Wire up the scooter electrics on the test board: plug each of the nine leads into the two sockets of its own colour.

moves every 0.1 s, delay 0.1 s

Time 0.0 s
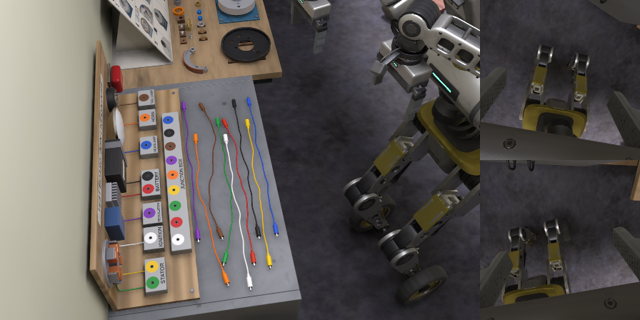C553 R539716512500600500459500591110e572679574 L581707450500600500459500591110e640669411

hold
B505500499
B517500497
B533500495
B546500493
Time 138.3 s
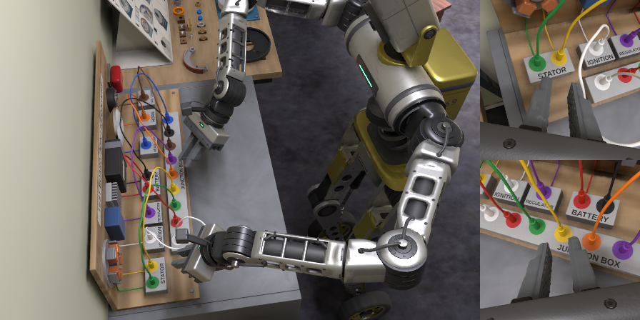C553 R463758447447574460440500580019e499698537 L466756379437574523534501594019e569707355

R515468513e507481516 L534473497500499500500
R513474520501501500500e508484520 L530478505501498499500
R511483530500503500500e510489527 L522486518500497499500
R509492539500505499500 L516494530500496499500
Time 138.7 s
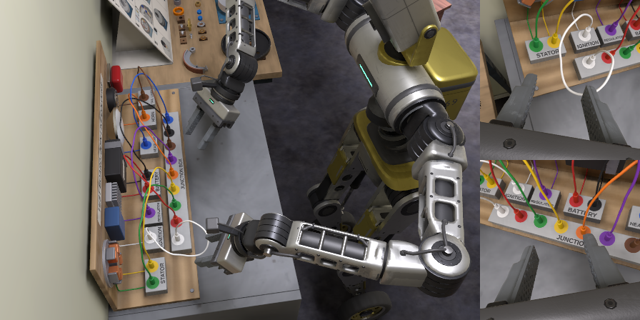C553 R470745454446574461441500581049e502689545 L480745380437574521532500595050e584703350

R508498546501506499500 L511498538500495499500
R508500548501506499500 L509500540500495499500
R508500548500506500500 L510501541500494499500
R508500548500506500500e523505541 L510500541500494499500e483490506
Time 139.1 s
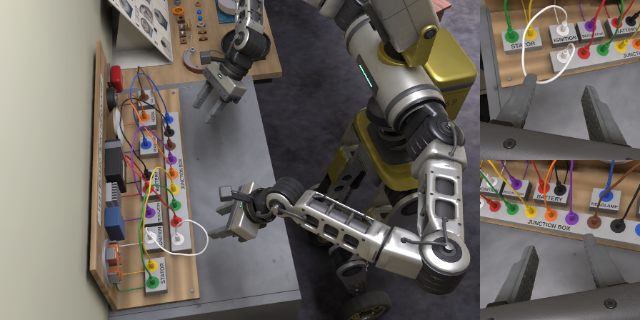C553 R473744475443575466448500586049e508689562 L485744396436575516525500597050e583701351

R508501546501506499500e525505539 L509499540500494500500
R508501542501505499500e525509534 L508500536501495500500
R506501532501504499500e521509527 L506501527501496499500
R503500520500503500500e514506516 L504501517
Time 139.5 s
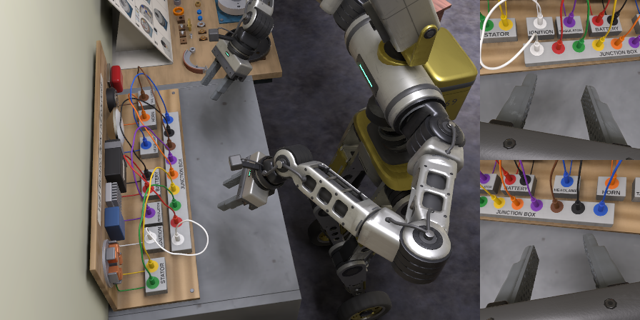C553 R477744494441576471455500589049e519692579 L489744413435575511517500599050e575697354

R501500508 L501500507500499500500
hold
hold
hold
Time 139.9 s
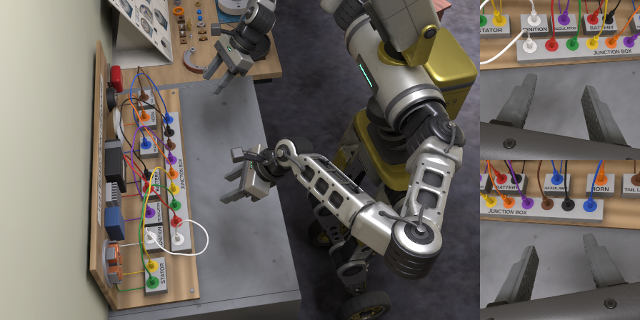C553 R477744498441575472457500590049e523694584 L489744416435576510515500599050e571696355

hold
hold
hold
hold
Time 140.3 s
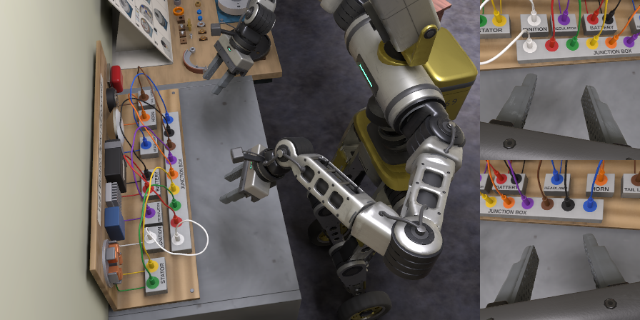C553 R477744498441575472457500590049e523694584 L489744416435576510515500599050e571696355

hold
hold
hold
hold
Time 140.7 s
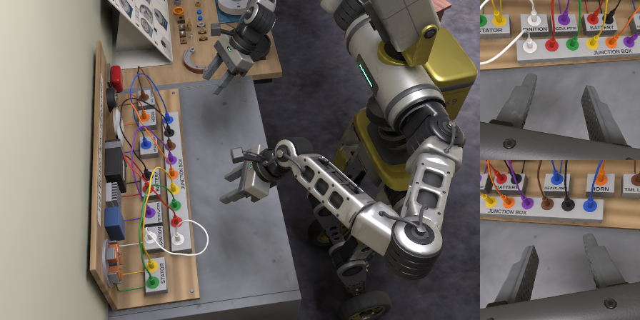C553 R477744498441575472457500590049e523694584 L489744416435576510515500599050e571696355

done
